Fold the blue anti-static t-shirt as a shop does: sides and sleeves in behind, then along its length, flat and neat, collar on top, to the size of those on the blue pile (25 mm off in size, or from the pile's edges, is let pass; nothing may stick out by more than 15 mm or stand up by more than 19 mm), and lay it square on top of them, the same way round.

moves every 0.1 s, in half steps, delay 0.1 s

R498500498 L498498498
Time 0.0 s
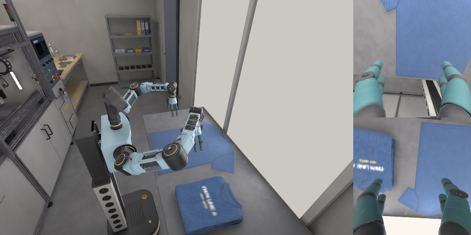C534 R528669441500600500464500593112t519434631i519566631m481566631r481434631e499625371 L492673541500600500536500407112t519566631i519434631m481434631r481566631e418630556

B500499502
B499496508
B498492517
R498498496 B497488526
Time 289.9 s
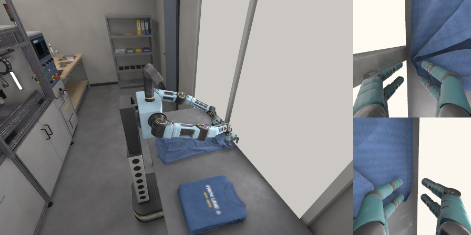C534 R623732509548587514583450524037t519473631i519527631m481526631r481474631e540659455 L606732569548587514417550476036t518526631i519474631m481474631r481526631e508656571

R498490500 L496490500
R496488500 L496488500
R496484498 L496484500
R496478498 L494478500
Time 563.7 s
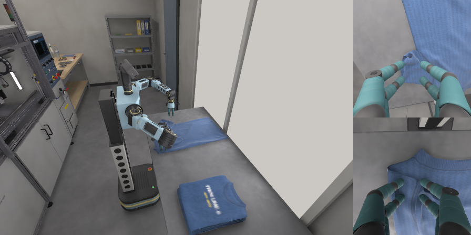C534 R473737497500600500472500596030t519477631i519523631m481523631r481477631e488651429 L488712592500600500501500400030t518523631i519477631m481477631r481524632e432647643

Rm500501501
hold
R500498500500500502500t500501500i500499500m500500501r500501500 L500498496500502500500t500503500i500497500m500497500r500502500
R506484502498500506500 L500500490500504500500
R514470505498502506500m500499500 L501500484500508500500
R524456507498504506500 L501500478500510500500
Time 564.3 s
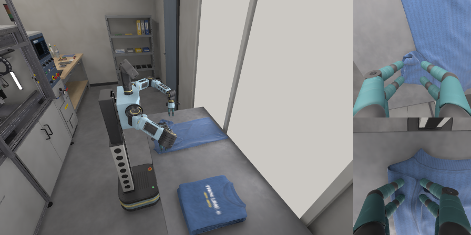C534 R474736497499600500473500596029t519478631i519523631m481523632r481477631e488651429 L488712592500600500500500400034t518525631i519475631m481475631r481525632e432647643

R532452508498508504500 L501500476500512500500
R540452506500510504500 L501500474500514500500
R548454500500512502500 L501500472500516500500
R556456493500516496500 L500502468500516500500
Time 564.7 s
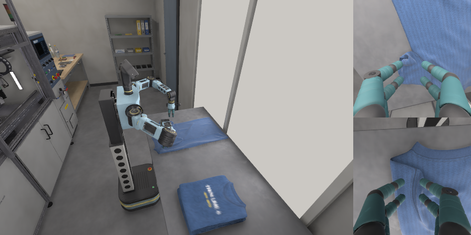C534 R479729498496600499476500597028t519478631i519522631m481522631r481478631e487647428 L489712588500600500493500400036t518526631i519474631m481474631r481526632e435647641

R561458485500518492500 L500502466500518500500
R567460477500520490500 L502502466500518500500
R573462468502520490500 L502500464500518500500
R578466462502522490500 L502500464500518500500
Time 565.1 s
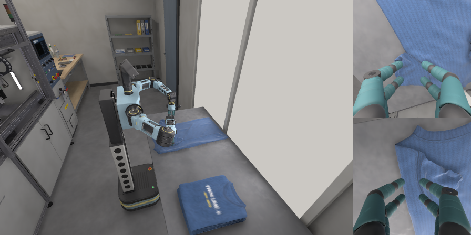C534 R490721496499600500486500599028t519478631i519522631m481522631r481478631e484643424 L490712582500600500483500401036t518526631i519474631m481474631r481526632e439648639

R582472460499522488500 L502500462500520500500
R584480460499522488500 L502502462500520500500
R586486462499522488500e490490494 L502502462500520498500
R588492464497524488500 L502502462498520498500
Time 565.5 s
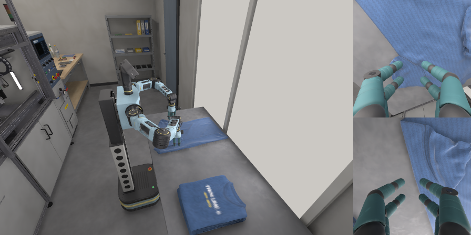C534 R504716490505600500500500600028t519478631i519522631m481522631r481478631e480642419 L490712576499600501472500404036t518526631i519474631m481474631r481526632e443648635

R588496466495522486500 L502502460498522500500
R589498468495522486500 L502502460500522500500
R591498468495522486500 L502502460500522500500
R591498468495522488500 L502500460500522500500
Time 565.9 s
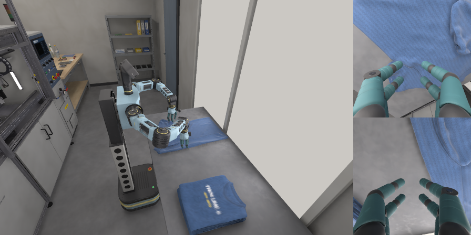C534 R520715483511599497513501599028t519478631i519522631m481522631r481478631e480641419 L491713569500600500459500409036t518526631i519474631m481474631r481526632e448649631

R591498468495522486500 L502500462498520500500
R589498470495522486500 L502500462498520498500e525496471
R589498470495522486500 L502502462500520498500
R587500470495520486500e523496527 L502502462500520498500
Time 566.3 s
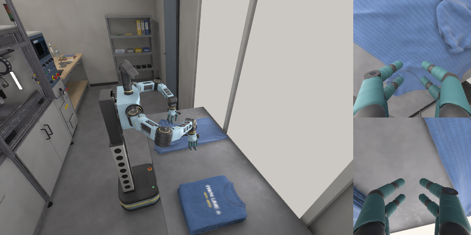C534 R537715477517598493527502596028t519478631i519522631m481522631r481478631e483641422 L492713562500600500448500414036t518526631i519474631m481474631r481526632e452649626

R587500470495520486500e528496533 L502502464500520500500
R585500472495520488500e528498535 L502500466498520500500
R581498474495518488500e528502537 L500500466498518500500
R577498476495518488500e528502539 L500500466498518500500
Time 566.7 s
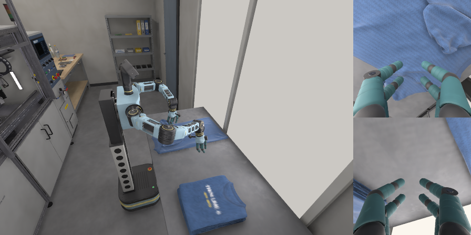C534 R553715471522597488539502592028t519478631i519522631m481522631r481478631e487640427 L493714555500600501438500422036t518526631i519474631m481474631r481526632e456648621

R575498476495518488500 L500500468500516500500
R571498478497516488500 L501500470500516498500
R567498479497514488500 L501502472500516498500
R561498481498514490500 L501502476500514500500
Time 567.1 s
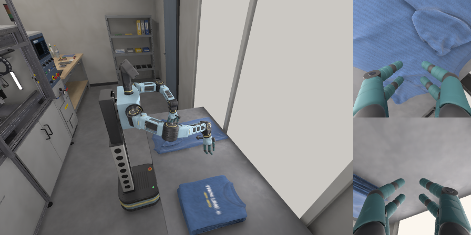C534 R567715467526595483549502587028t519478631i519522631m481522631r481478631e492641434 L493714549500600500430500428036t518526631i519474631m481474631r481526632e459649616

R555500483496514492500 L501500478500514500500
R551500485496512492500 L501500480500512500500
R540498490498508492500 L499500484
R522498495498504494500
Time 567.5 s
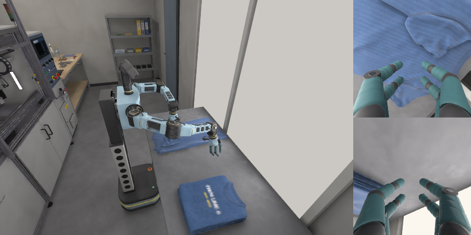C534 R578715463529594480556501583028t519478631i519522631m481522631r481478631e495643441 L494714545500600501424500435036t518526631i519474631m481474631r481526632e461649612

L498498496498502498500
hold
hold
L498500502500500500500
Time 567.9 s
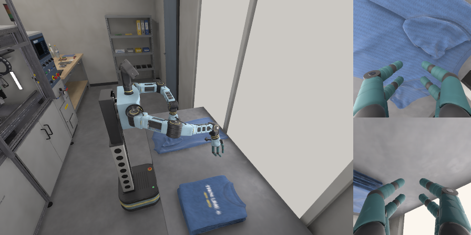C534 R581715462530593478558500582028t519478631i519522631m481522631r481478631e496644443 L494714543500600500423500436036t518526631i519474631m481474631r481526632e461649612

hold
hold
R496498504
hold
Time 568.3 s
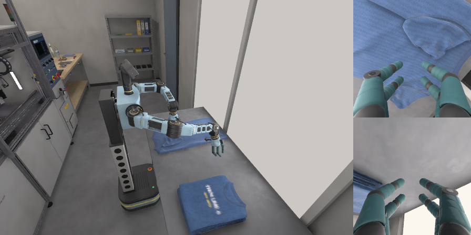C534 R581715462530593478558500582028t519478631i519522631m481522631r481478631e496644443 L494714543500600500423500436036t518526631i519474631m481474631r481526632e461649612

hold
hold
hold
B500500502
B501498509
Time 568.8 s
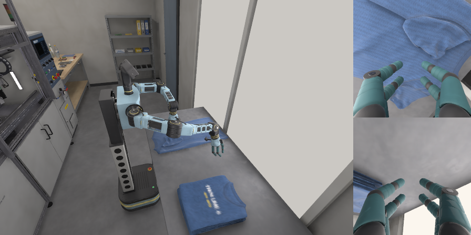C534 R581715462530593478558500582028t519478631i519522631m481522631r481478631e496644443 L494714543500600500423500436036t518526631i519474631m481474631r481526632e461649612

L496498502 B502496519
B503495529
B504494539
B505492548
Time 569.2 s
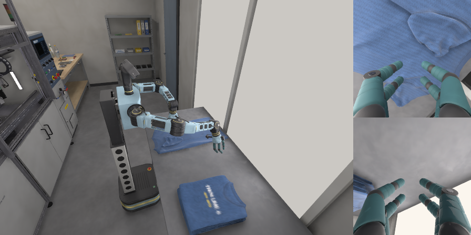C534 R586715473532593481552500586028t519478631i519522631m481522631r481478631e502644447 L494714548500600500428500431036t518526631i519474631m481474631r481526632e457649614

B506490557
B506488564
B507488570
B508487574
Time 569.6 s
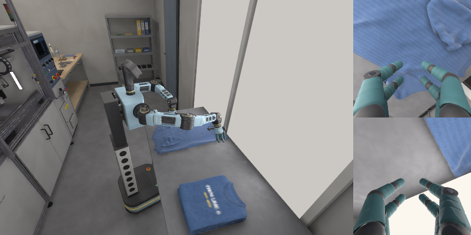C534 R595715504535593486536500593028t519478631i519522631m481522631r481478631e516644462 L491714561500600500441500419036t518526631i519474631m481474631r481526632e444649619

B509487577
B509486579
B508486579
B508487578
